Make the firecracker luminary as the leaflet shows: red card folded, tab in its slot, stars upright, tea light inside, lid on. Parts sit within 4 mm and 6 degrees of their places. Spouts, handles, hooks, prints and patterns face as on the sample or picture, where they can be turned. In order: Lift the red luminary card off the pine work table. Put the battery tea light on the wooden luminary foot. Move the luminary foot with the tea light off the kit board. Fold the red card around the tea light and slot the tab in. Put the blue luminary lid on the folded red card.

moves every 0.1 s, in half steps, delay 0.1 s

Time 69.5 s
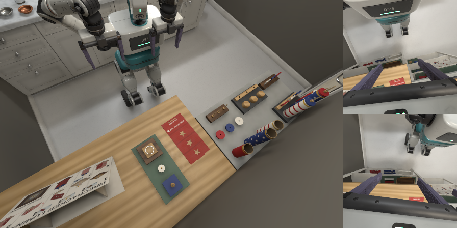C565 R442650383500600500588500547128e386617419 L509652411500600500588500547128e529610479

hold
R500496500 L500496500
R500488500e500488500 L500488500e500488500
R500476500e498474500 L500476500e500472500
R500464500e498462500 L500464500e502462502
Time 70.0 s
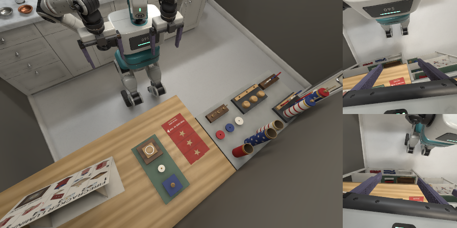C565 R442648383500600500588500547128e386616419 L509650411500600500588500547128e528609479

R500456500e502458500 L500454500e500460500
R500446500e506456501 L500446500e497460495
R500452500e504456501 L500452500e498460498
R500458500e500458500 L500460500e500458500
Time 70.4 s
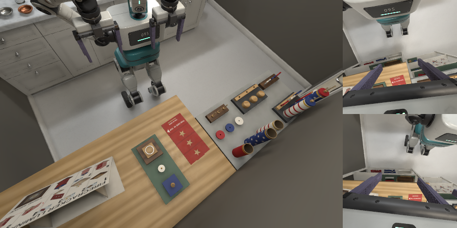C565 R442636383500600500588500547128e387604419 L509638411500600500588500547128e528598478

R500460500e500458500 L500462500e500458500
R500460500e500460500 L500460500e500458500
R500460500e500460500 L500458500e500460500
R500460500e500460500 L500458500e500460500
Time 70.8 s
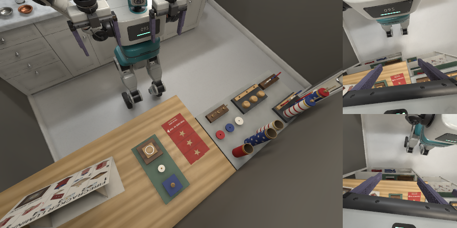C565 R442628383500600500588500547128e387597419 L509630411500600500588500547128e528591478

R500460500e500460500 L500460500e500460500
R500460500e500460500 L500460500e500460500
R500462500e500460500 L500462500e500460500
R500462500e500460500 L500462500e500460500
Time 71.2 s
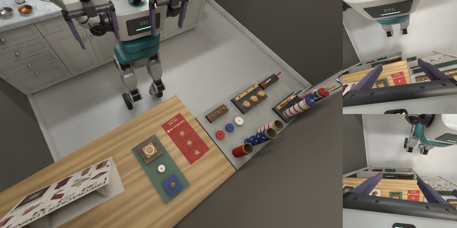C565 R442619383500600500588500547128e387588419 L509621411500600500588500547128e528582478

R500462500e498460500 L500462500e502460500
R500460500e500460500 L500460500e500458500
R500462500e498460500 L500462500e502458502
R500470500e494462499 L500470500e503456505
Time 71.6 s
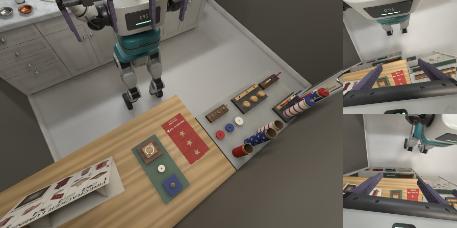C565 R442610383500600500588500547128e387577419 L509611411500600500588500547128e528571478

R500484500e494476499 L500484500e503470505
hold
hold
hold
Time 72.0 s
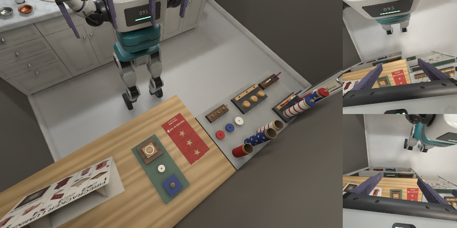C565 R442608383500600500588500547128e386574419 L509609411500600500588500547128e529567479

hold
hold
R500498500 E503505
E515523
E529546
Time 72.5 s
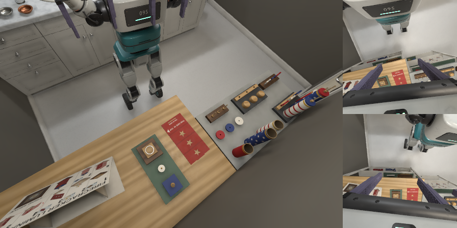C565 R442608383500600500588500547128e386574419 L509609411500600500588500547128e529567479

E537559
E532550
hold
hold
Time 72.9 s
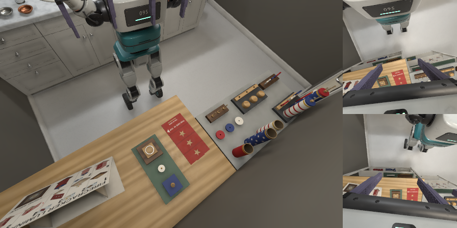C565 R442608383500600500588500547128e386574419 L509609411500600500588500547128e529567479

hold
hold
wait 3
B504500500
B516500501
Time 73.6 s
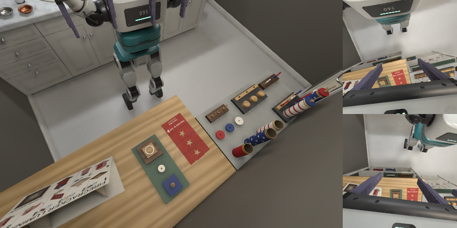C565 R442608383500600500588500547128e386574419 L509609411500600500588500547128e529567478

B531500502
B544500503
B553500503
B557500503
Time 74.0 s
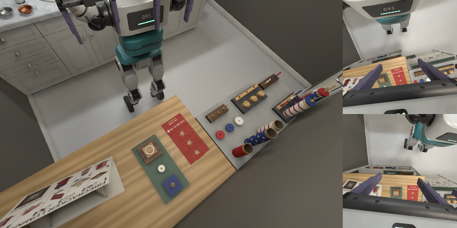C565 R448607372500600500588500548128e392574408 L515609401500600499588500548128e534567469

B555500503
B548500503
B537500502
B523500501
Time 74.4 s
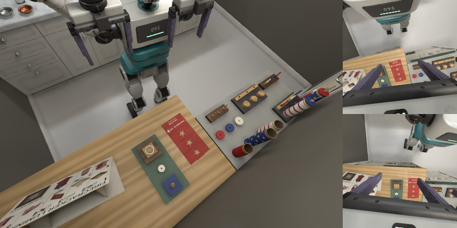C565 R462608348500600500588500548128e406574383 L529610378500600500587500549128e548567445

hold
hold
hold
hold
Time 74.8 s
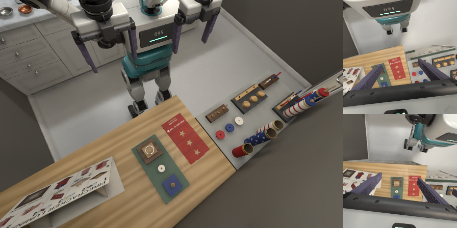C565 R464607346500600500587500548128e407574382 L530609375500600500587500549128e549567443

hold
hold
hold
hold
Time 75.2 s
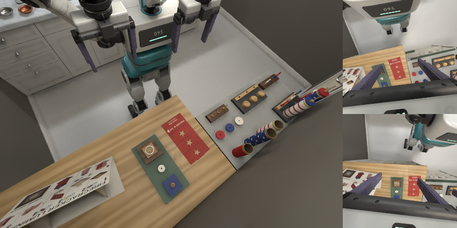C565 R464608346500600500587500548128e407574382 L530609375500600500587500549128e549567443

hold
R498502499500502500460 L501502498500498500460
R491506496500510500460e488508493 L500506496499494502460
R480514490498520499460e477518486 L499514491498486506460e520504499
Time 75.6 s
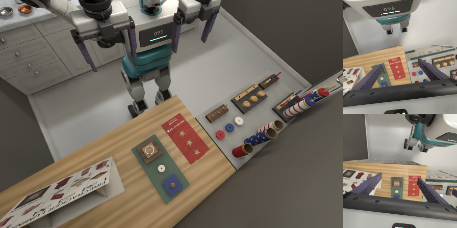C565 R464608346500600500588500548128e407574381 L530609375500600500587500549128e549567443

R463532480497540497500e458524496 L499528480495470513500e545510497
R447546472496560494460e443530507 L501542470494454519465e563516494
R435556465495574491461 L503552462495440524500e577522493
R426562459492580488500e425540525 L500558457493432527500e582528495
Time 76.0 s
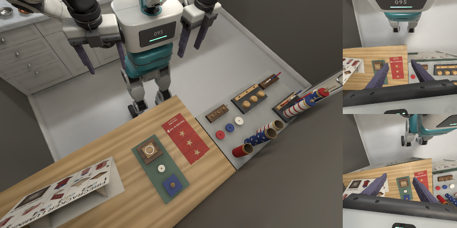C565 R456614342502600498598498520087e398579381 L530615371492600496574509567076e557569443

R426564459491580485500 L499560454493430532500
R430560460488574482500 L500560457496428535500e560522512
R436556461487564479500 L500560457500426537500e556524510
R442552463485554479500 L501560455502426538500e545520512
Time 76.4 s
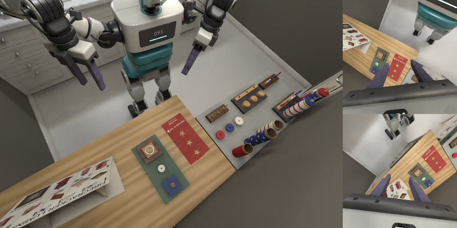C565 R438630332511598485589484457066e376596387 L530630360472594481518524595076e575576443

R451548467482542480500 L501558455501428539500e530510517
R460540471482532482500e451604499 L502556458502430542500e519504517
R472532478483522484500e466588503 L503550462505436541500e517506511
R482526482484514487500e475560520 L504546465506442539500e517508507
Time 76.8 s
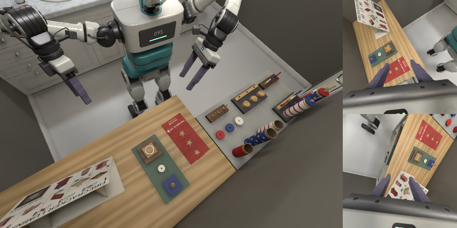C565 R429640325520593468569464437066e365618387 L531643351459584465460518590076e581578446

R486524486484506487500e475532550 L504546465505440541500
R490526492482500486500e474514578 L504548465505436545500
R495530496480494481500 L506548466508436549500
R502530496479490476500 L507548466510436549500
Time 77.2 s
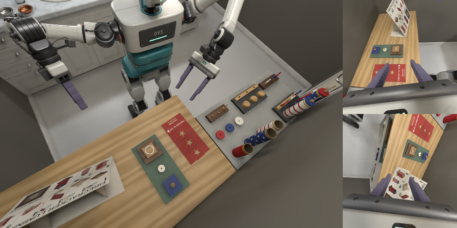C565 R426645322529584455562447441066e360624403 L531654343453572448421494561076e584581445

R510530496478488474500 L509546467512434550500
R519532497477486471500 L512546470512434550500
R525534497475484470500 L512544475514434551500
R532536496475482470500 L516542476514434551500
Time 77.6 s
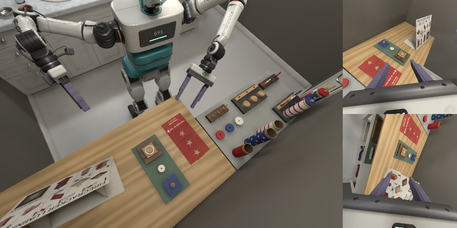C565 R429651321548570447555429456066e358630416 L533663337457561433411461522076e587584442

R542538491476480473500 L517540479516434550500
R549540486477480478500 L518538482518434551500
R557540482479478483500 L519536484517436553500
R566538477481476488500 L520536489517436553500
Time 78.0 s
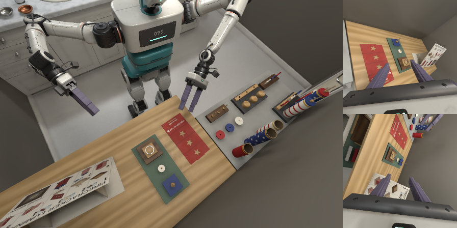C565 R439660319570545445542411481066e358644420 L537673332473556422440427468076e589592435

R573538474482474497500 L523532492518434551500
R578536469481474503500 L522530494518434551500
R580534468483472510500 L520526498516434550500
R581530466482470518500 L522524500516434550500
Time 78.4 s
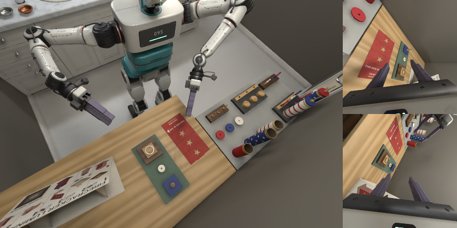C565 R456668312581536454542409502066e359646402 L542680331491560420496420441076e591598430

R583526467482470523500 L523522503514434551500
R583524467482470527500 L524522505513434548500
R580522468483472532500 L525520508513432547500e497518481
R578516469484474534500 L522518509513432547500e493512484
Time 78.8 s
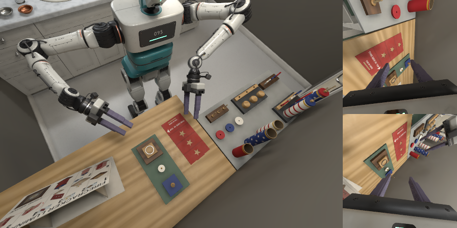C565 R472673306583544467553418523066e364642383 L547685331504566425548433443076e592603427

R572514471482476538500 L521514511513432547500e495512487
R569510474481480542500 L523514514514430545500
R564506476479484545500e580454420 L522512515513430542500
R559504479477488547500e585448431 L520512519514430540500
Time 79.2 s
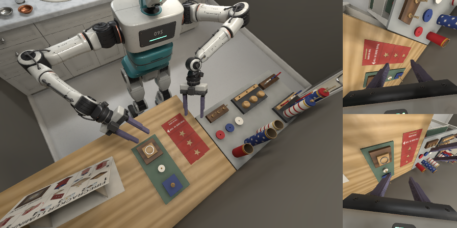C565 R488677299573563475567440544066e378635361 L552688334516577439590463476076e591606424

R553502481474490548500e586446442 L519510521515430538500
R549502481472494547500e594448450 L518510520515430537500
R542506472472496542500e589454461 L511518509515438532500
R532516459476498533500e584468470 L503532493515448526500
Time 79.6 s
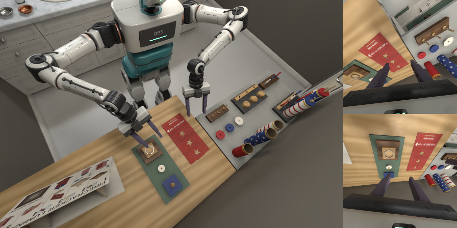C565 R500677295549580466578477558066e398623348 L556691338519589458596492526076e590609421

R522534442483500521500 L492552473515462517500
R513552425489504511500 L480568453511474511500
R508554423 L475576444508484506500
R506548433498502499500 L474572446507490503500
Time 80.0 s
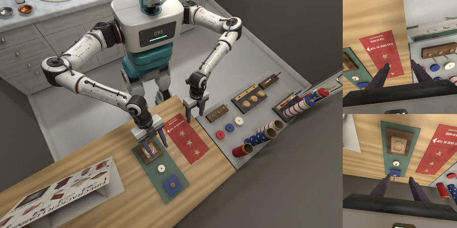C565 R506684283534582455581500559066e414621342 L554701333516595473584501554076e583618412

R504532454 L481554457506492502500
R502518475 L488534471502496501500
R500506489498502499500 L495516485500500500500
hold
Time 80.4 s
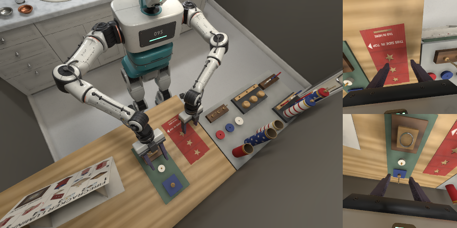C565 R507692271533582454581500558066e420626339 L550714324516597480580500560076e572630402

R500500500500500500500
L500500500
Le496492498
L500504500
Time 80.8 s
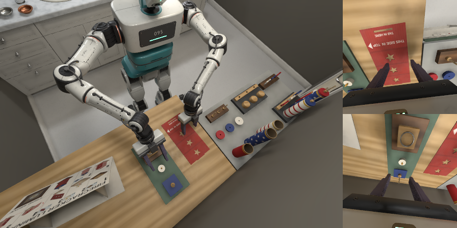C565 R507692271533582453582500558066e420626339 L550714323516597479580500559076e571630402

L500508500
L503518503
L505528504500498500500
L504534506
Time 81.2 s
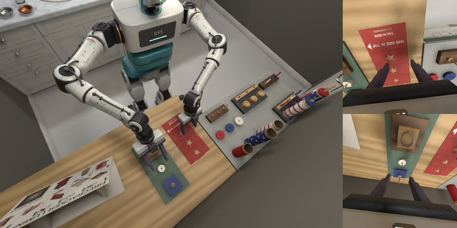C565 R507692271533582453582500558066e420626339 L550717324516597479580500559076e572631402

L502534505
L501530503
L501522503
L500512500
